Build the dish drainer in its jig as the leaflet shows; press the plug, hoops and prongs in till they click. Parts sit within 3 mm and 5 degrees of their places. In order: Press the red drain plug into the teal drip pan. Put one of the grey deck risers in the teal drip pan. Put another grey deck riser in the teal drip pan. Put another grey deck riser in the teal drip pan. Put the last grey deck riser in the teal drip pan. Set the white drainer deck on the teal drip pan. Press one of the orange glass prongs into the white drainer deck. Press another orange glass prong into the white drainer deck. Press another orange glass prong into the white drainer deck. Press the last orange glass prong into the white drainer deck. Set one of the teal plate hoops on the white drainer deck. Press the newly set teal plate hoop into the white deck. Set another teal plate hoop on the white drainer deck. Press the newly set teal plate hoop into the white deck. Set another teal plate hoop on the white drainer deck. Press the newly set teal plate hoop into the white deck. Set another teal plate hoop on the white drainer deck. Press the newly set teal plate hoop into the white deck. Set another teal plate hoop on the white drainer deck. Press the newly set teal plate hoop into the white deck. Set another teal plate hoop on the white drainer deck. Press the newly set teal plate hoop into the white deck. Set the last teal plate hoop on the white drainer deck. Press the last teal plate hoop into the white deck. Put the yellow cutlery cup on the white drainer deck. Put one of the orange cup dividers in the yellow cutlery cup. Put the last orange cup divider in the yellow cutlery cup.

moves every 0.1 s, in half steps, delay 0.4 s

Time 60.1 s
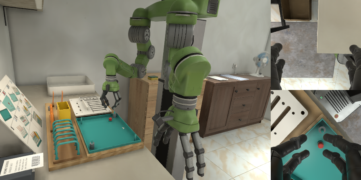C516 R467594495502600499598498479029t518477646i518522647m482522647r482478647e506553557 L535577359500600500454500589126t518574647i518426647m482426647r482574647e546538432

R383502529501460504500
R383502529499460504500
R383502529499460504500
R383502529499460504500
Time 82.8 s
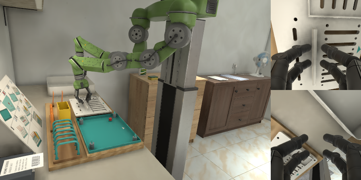C516 R398579588500600500531500595028t519478646i518522646m482522646r482478646e470537568 L422607529516598508588482544018t518517647i518483647m482483647r482517647e484533496

Lt500495500i500505500m500505500r500495500
Lt500495500i500501500m500505500r500495500
Lt500496498i500507497m500507497r500493497
Lt500487493i500520490m500520490r500481490
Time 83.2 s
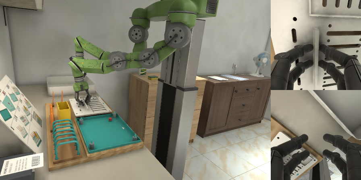C516 R398579588500600500531500595028t519478646i518522646m482522646r482478646e470537568 L422609529516598508588482544008t518512647i518488647m482488647r482512647e483533496

L504498499t500479487i500532481m500531480r500470481
L502488500t500477486i500534478m500534478r500467478
L502476500i500533479m500533479r500468479
L504466499t500478487
L506464499
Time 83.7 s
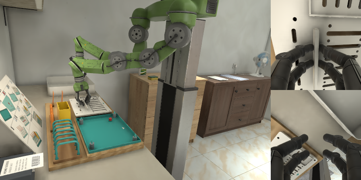C516 R398579588500600500531500595028t519478646i518522646m482522646r482478646e470537568 L422609529516598508588482544004t518509647i518490646m482490647r482509647e484533496

L504474497
hold
hold
hold
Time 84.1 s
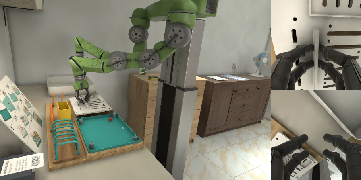C516 R398579588500600500531500595028t519478646i518522646m482522646r482478646e470537568 L422605529515598508588483544002t518508646i518491646m482491646r482509646e485532496

L510476490
L522458478
L544458451e547530467
L562472428500500500500
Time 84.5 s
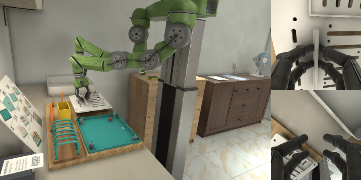C516 R398579588500600500531500595028t519478646i518522646m482522646r482478646e470537568 L422603529516598508588483544002t518508646i518491646m482491646r482509646e484531496

L570480414
L572482414498500500500
L570482414
L570482416
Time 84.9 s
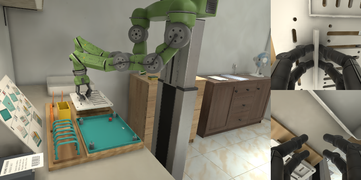C516 R398579588500600500531500595028t519478646i518522646m482522646r482478646e470537568 L426597524515599508588483544002t518508646i518491646m482491646r482509646e490534492

L570482416
L570484414i500532481
L566492419498500498500
L560502426
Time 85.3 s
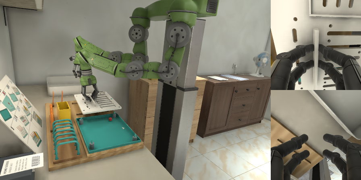C516 R398579588500600500531500595028t519478646i518522646m482522646r482478646e470537568 L442593505512599508588485544001t518508646i518491645m482491646r482509646e510542480

L540522452
L518534478
L507526495
hold
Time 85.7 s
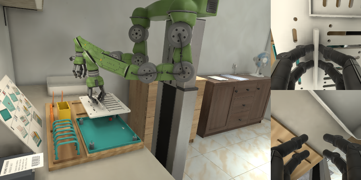C516 R398579588500600500531500595028t519478646i518522646m482522646r482478646e470537568 L454590490512599507589486544001t518508646i518491646m482491646r482509646e521542474

hold
hold
hold
hold
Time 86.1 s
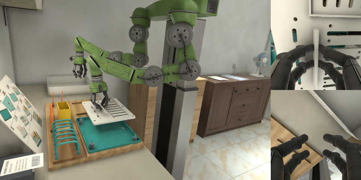C516 R398579588500600500531500595028t519478646i518522646m482522646r482478646e470537568 L459596483513599507588485544001t518508646i518491646m482491646r482509646e527545472

L505500473
L508502446
L513502424500500502500
L515500414
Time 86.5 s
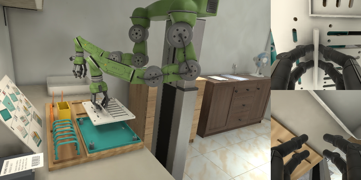C516 R398579588500600500531500595028t519478646i518522646m482522646r482478646e470537568 L459596483513599507588485544001t518508646i518491646m482491646r482509646e527545472

L516502410498500500500
L514502412m500531481r500468479
L513510426498500500500
L510516445
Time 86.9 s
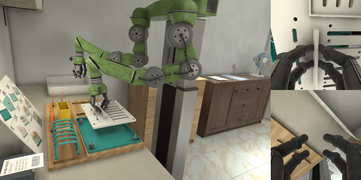C516 R398579588500600500531500595028t519478646i518522646m482522646r482478646e470537568 L460596472512599507588486544001t518508646i518491646m482491646r482509646e529546469

L507522470
L504524491498500500500
L502526500
L502524502
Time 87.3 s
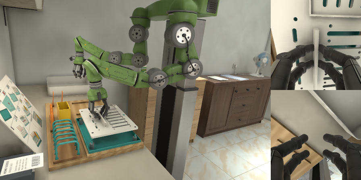C516 R398579588500600500531500595028t519478646i518522646m482522646r482478646e470537568 L463598455512599507588486545001t518508646i518491646m482491646r482509646e530548465

L502514500
hold
hold
hold
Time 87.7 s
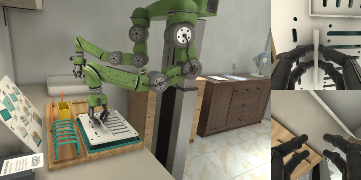C516 R398579588500600500531500595028t519478646i518522646m482522646r482478646e470537568 L463604453512599506588487545001t518508646i518491646m482491646r482509646e531551465

hold
L504500499
hold
L504502501
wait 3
L502500500
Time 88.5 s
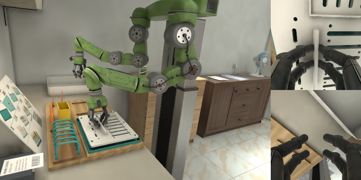C516 R398579588500600500531500595028t519478646i518522646m482522646r482478646e470537568 L463605453512599505589487545001t518508646i518491645m482491646r482509646e531552465

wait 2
R505498471500502500500t500502500i500498500m500498500r500502500 Lt500482490i500524487m500525486r500474485
R507500438500506500500m500497500 Lt500494497i500509496m500509496r500491496
R509500407500510500500t500507498i500490497m500490497r500509497 Lt500501500i500499500m500499500r500501500
R510500390500512500500t499500500i500500501m500499500r500499500 Lt500501500r500501500
R511500382500512500500t500505498i500493498m500493498r500507498 Lt500501500i500498500m500498500r500501500
R511500382500512500500t500499501i500502502m500503502r500498502 Lt500502500i500498500m500498500r500501500
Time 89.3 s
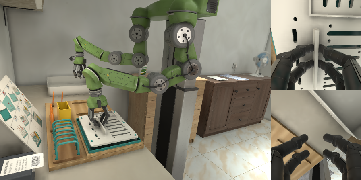C516 R398579586500600500531500595027t519478646i518522646m482522646r482479646e470537567 L463605453512599505589487545002t518509646i518491646m482491646r482509646e531552465

R511500382498512500500t500502500i500496499m500497500r500503500 Lt500505500i500495500m500495500r500505500
R511502384498512500500t500498501i500503501m500504501r500497501 L502496500t500505500i500495500m500495500r500505500
R511502382498512500500t500499501r500498501e497502464 L504472497i500496501e496498501
R511500382498512500500m500503501 L506448491500500502500m500498501
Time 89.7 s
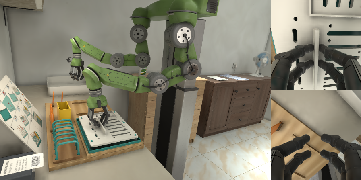C516 R400579565500600500539500592019t518482646i518517646m482516645r482483645e473540560 L463605453512599506588487545006t518511646i518489646m482489646r482511646e531552465

R511500382498512500500 L516436467r500501500
R511500384498512500500 L530440442498500502500
R511500382498512500500 L540454419498500502500
R511500382498514500500 L546472408498500502500
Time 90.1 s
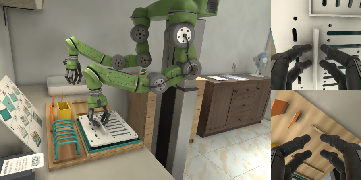C516 R402580537500600501547500588019t518482646i518518646m482518646r482482646e474541550 L463601453512599506589487545017t518516646i518483646m482484646r482516647e531550465

R509500382498514500500 L549482402498500502500
R509500384498512500500 L547484402496500503500
R509500384498512500500 L547482404496500503500
R509500384498512500500 L547482404496500503500
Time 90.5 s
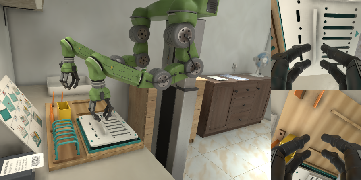C516 R404580515500600501554500584020t518482647i518518646m482519647r482482647e471542543 L468591442509599505589489545017t518516646i518483647m482483647r482517647e533546464

R509500384498512502500 L547482404497500505500
R509500384498512502500 L547484404
R509500384498512502500 L549484404496500503500
R509500384496512501500 L547482404496500503500
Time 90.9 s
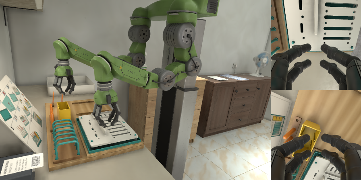C516 R406581488501600501563499578020t518482647i518518646m482519647r482482647e465542528 L479587419507600504589492545017t518516646i518483647m482483647r482517647e536545459

R508506389496512501500 L547482404496500503500
R506514401496512503500e489482461 L548482406496500503500e495486450
R505528438e497492472 L544482409497500505500e497480450
R502538475498502500500e497482484 L541482415495500505500e497480450
